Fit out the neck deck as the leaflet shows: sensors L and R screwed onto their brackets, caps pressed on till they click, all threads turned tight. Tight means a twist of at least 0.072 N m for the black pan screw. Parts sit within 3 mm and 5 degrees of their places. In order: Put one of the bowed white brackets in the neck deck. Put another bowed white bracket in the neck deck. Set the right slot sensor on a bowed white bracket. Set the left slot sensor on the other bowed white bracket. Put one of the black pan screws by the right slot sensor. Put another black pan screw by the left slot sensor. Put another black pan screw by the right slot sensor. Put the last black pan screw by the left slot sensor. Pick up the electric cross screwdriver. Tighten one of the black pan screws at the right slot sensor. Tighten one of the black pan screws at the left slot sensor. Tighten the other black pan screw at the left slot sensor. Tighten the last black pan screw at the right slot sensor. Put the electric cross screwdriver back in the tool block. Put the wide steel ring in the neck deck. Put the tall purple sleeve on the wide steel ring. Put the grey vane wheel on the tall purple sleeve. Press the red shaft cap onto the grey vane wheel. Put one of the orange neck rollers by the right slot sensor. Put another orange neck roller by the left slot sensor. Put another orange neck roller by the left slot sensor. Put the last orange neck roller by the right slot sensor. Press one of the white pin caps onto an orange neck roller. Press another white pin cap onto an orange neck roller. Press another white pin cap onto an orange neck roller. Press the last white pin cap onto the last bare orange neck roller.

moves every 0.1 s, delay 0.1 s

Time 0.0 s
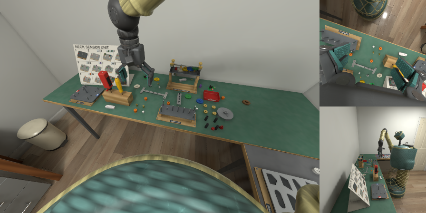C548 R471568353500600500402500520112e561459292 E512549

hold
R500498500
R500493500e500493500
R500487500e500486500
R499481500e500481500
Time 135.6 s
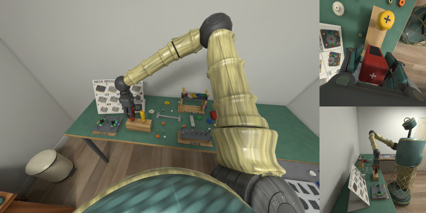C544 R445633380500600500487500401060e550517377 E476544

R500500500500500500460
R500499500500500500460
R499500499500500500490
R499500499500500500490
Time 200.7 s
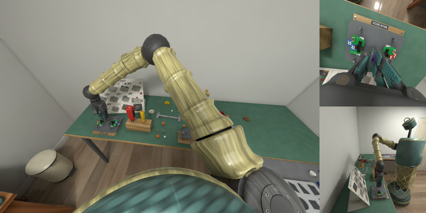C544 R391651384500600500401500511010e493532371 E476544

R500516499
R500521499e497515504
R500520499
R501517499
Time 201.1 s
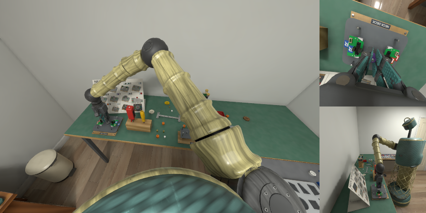C544 R391658384500600501401500511010e492535372 E476544

R500513499
R500508499
hold
hold
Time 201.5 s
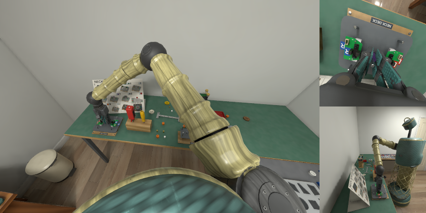C544 R391662384500600500401500511010e491538373 E476544

R500501499499500500524
hold
R500500500
hold
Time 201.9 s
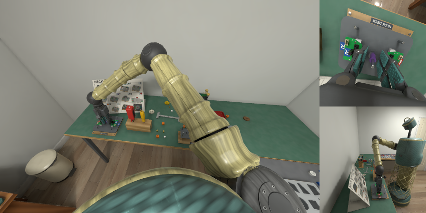C544 R391663384500600499401500511035e491539373 E476544

R500495500
R500487500
R500474500e506485498
R501461500e510478497
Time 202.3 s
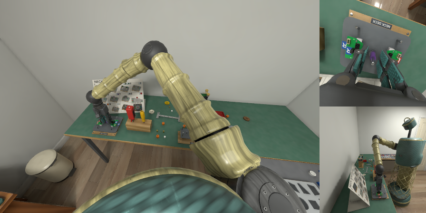C544 R391659384500600499401500511035e492537372 E476544

R509456504e518474499
R523461510e528474502
R538474515e539480507
R547489519e543488510
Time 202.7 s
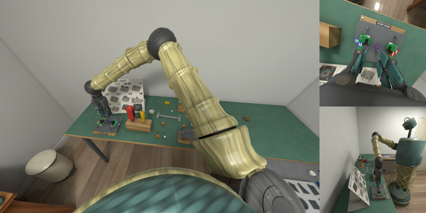C544 R396644386499600500401500511035e500527372 E476544

R552499520e544492510
R553503520500500499500e544494509
R553503518e544495508
R553502517e545494506
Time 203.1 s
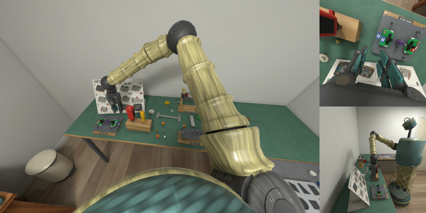C544 R420641396500600500401500511035e519522376 E476544

R554502516e545495504
R554502514e546496502
R554502513e546497501
R554502512e546497499
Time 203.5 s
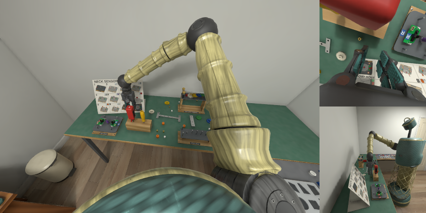C544 R443642402499600500401499511035e539520378 E476544

R555503511e547498497
R555502509e547498495
R555502508e547499494
R555502507e548500492
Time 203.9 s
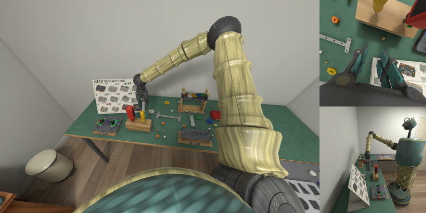C544 R466643407499600500401499511035e559519377 E476544

R556502505e548502490
R556502504e548502488
R556502502e548503486
R555502501e548504484
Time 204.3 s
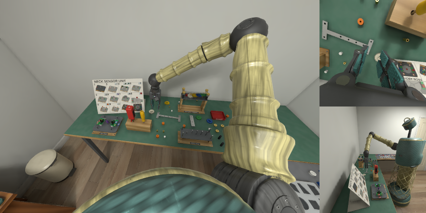C544 R490645410499600500401499511035e580520373 E476544

R555502500e548506482
R555501499e549507480
R556502497e549509478
R556502495e549511475
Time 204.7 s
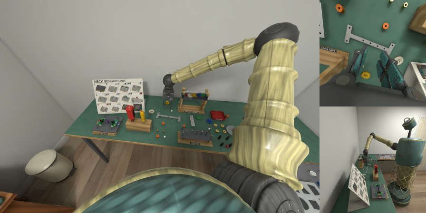C544 R514645410499600500401499511035e602523365 E476544

R555502494e549513472
R555502493e548516470
R555502492499500499500e549519467
R555502490e550524464
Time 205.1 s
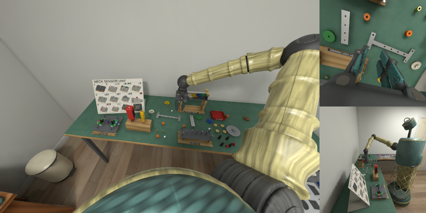C544 R539647408499600500401499511035e624528353 E476544

R550501489e545525464
R541501490e537526468
R534501492e532528471
R529501493e529531473
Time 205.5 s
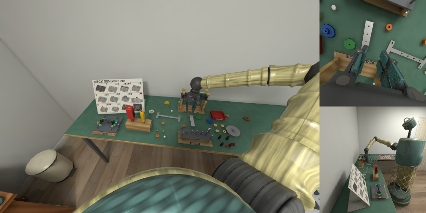C544 R558647404499600500401499511035e644540338 E476544

R522500494e523532478
R515500495e517530483
R513499497e516539484
R511499497e517554481
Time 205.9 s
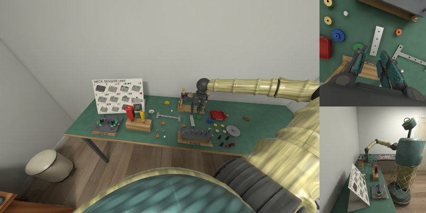C544 R567648401499600500401499511035e655555328 E476544

R507500497500500500500e512559486
R507501496e507558486
R512500496e506548483
R515501494e505536483
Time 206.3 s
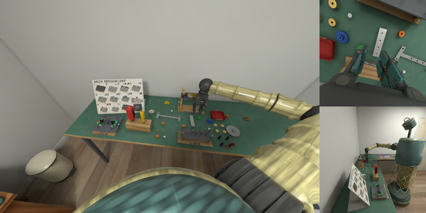C544 R571648400499600500401499511035e660580320 E476544

R515499494
R523499492e504538476
R533502488e504548466
R542502484e503551459
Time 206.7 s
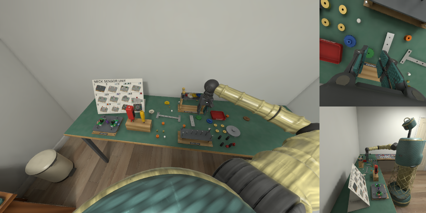C544 R581648397499600500401499511035e663597311 E476544

R548502481e502547454
R551503479e501540453
R551502478e500532455
R550501476e499526457
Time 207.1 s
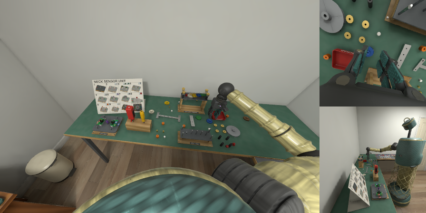C544 R601649389499600500401499512035e663618292 E476544

R549501475e499520457
R548502475e498516460
R545501476e498512463
R540503478e501502466
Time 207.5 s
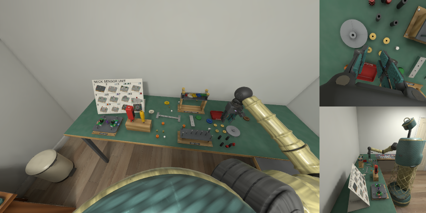C544 R622650379499600500401499512035e662628273 E476544

R533507480e508485468
R526512484e513472472
R519520489e514467477
R512523494e510473485
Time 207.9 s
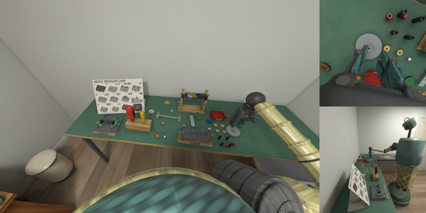C544 R636655372500600500401500512035e666624259 E476544

R505520497e505486492
R501513498e501497496
R499506499
hold
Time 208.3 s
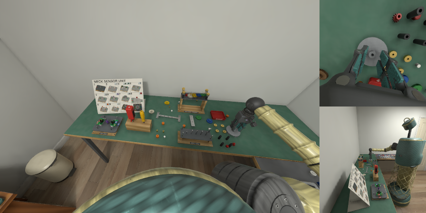C544 R639662370500600500401500511035e668617254 E476544

R498500500
hold
hold
hold
R499499499
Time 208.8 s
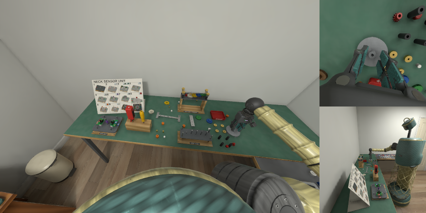C544 R638663370500600500401500511035e667617254 E476544

hold
R499499499
hold
hold
hold
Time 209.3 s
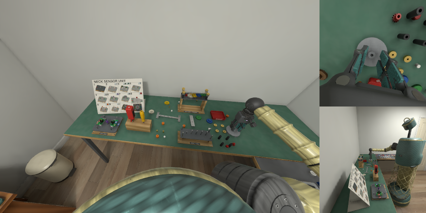C544 R638662370500600500401500511035e668617254 E476544

hold
hold
hold
hold
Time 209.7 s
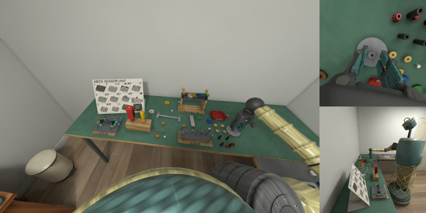C544 R639662371500600500401500511035e668617254 E476544

R500505500
R501511501
R501512501
R500509500
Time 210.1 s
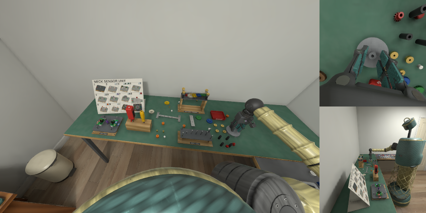C544 R639665371500600500401500511035e668617254 E476544

Re498504499
R499501499
hold
hold
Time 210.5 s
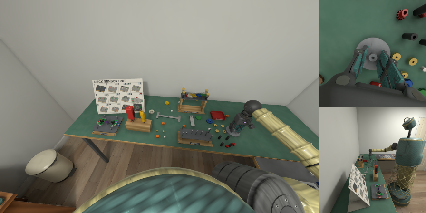C544 R639668371500600500401500511035e667618254 E476544

R500499500500500500466
hold
hold
hold
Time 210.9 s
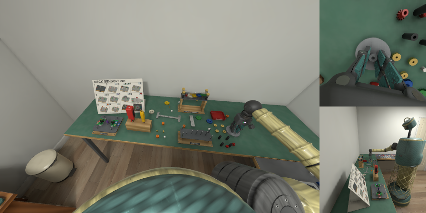C544 R639668371500600500401500511018e668618254 E476544

hold
hold
R499485500
R498469500e502496503
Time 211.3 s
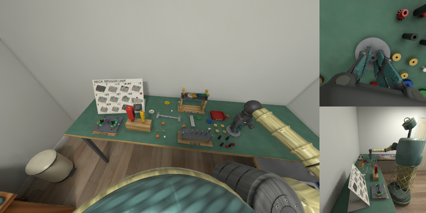C544 R639668371500600500401500511018e668618254 E476544

R495457502e506484508
R488453506e510472515
R473462515500498499500
R459478522
